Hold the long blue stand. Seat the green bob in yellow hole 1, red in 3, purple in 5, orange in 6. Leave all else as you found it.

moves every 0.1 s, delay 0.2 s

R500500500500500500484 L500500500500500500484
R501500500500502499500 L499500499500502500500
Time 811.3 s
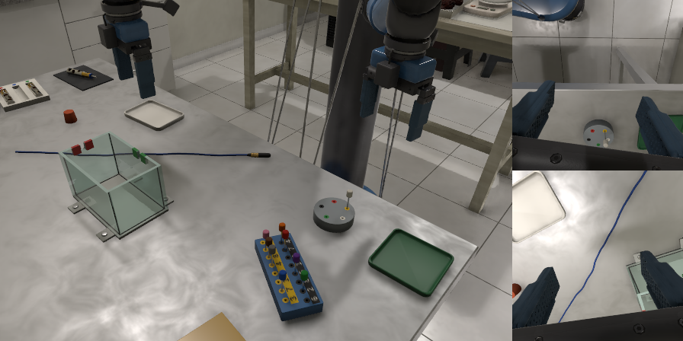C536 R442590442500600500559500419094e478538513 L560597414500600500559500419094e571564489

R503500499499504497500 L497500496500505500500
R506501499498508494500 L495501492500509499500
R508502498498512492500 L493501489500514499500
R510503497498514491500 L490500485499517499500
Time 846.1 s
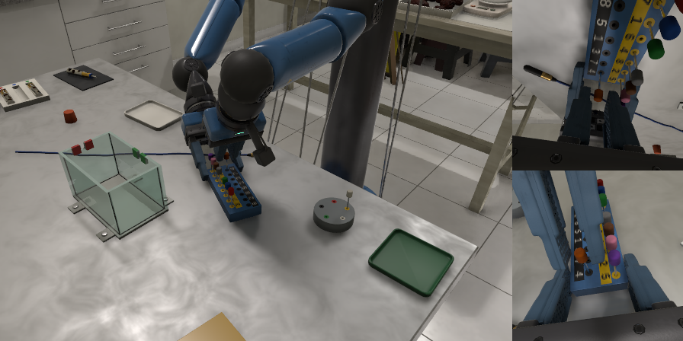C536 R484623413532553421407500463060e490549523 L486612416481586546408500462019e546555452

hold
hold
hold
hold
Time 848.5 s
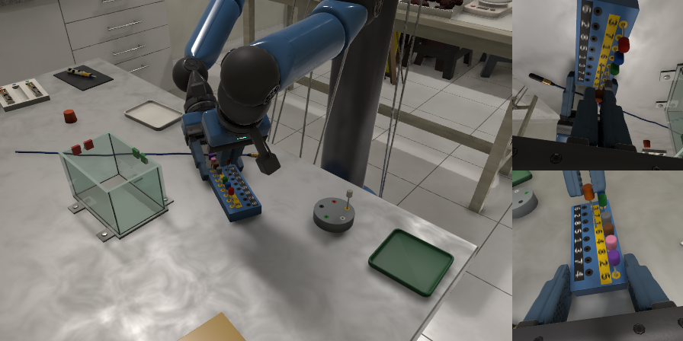C536 R484623413531553421407500463060e490549523 L487606402481586547407500463009e543549441

hold
hold
L496501500
L492503500
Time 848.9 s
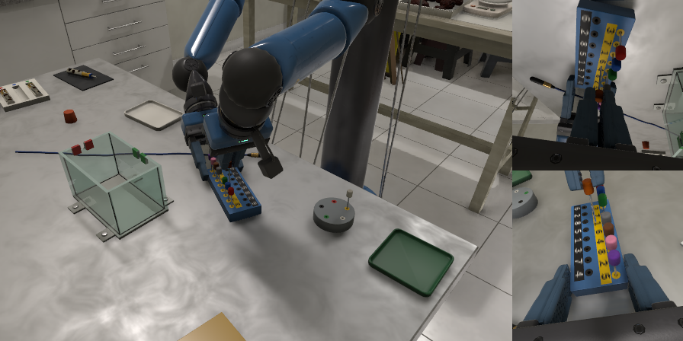C536 R484623413532553421407500463060e490549523 L488606401481586547407500463009e542549440

L492505499
L494506500
L497505500
L499503500
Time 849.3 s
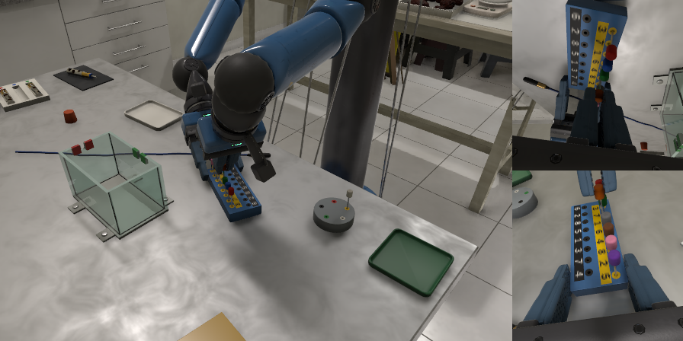C536 R484623413531553421407500463060e490549523 L485608400481586547407500463009e541547439

hold
L500501500
L500502500
L500503500
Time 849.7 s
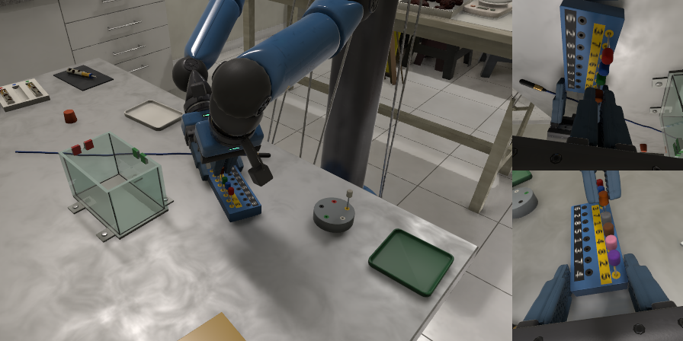C536 R484622413531553421407500463060e490549523 L484610400481586547407500463009e540547438

hold
hold
L501500501
hold
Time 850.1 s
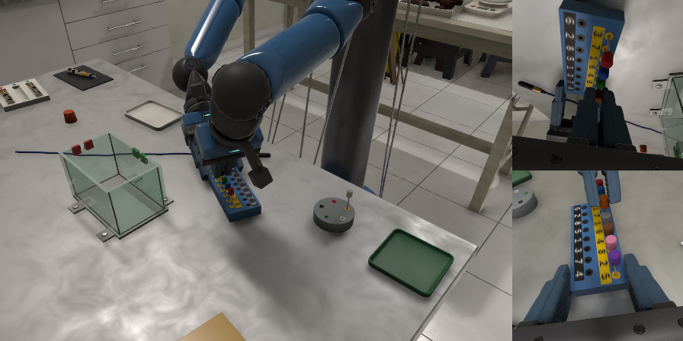C536 R484622413531553421407500463060e490549523 L484611400481586547407500463009e540546438

L500500501
L500502501
L500504500
L500505500
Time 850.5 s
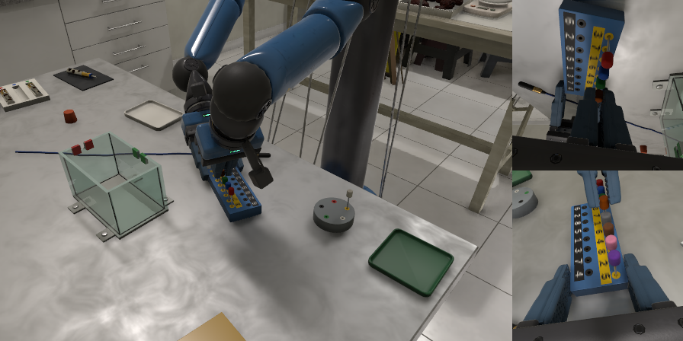C536 R484623413531553421407500463060e490549523 L484611400481587546407500463009e540547438

L500504500
hold
hold
L500502500499499500540
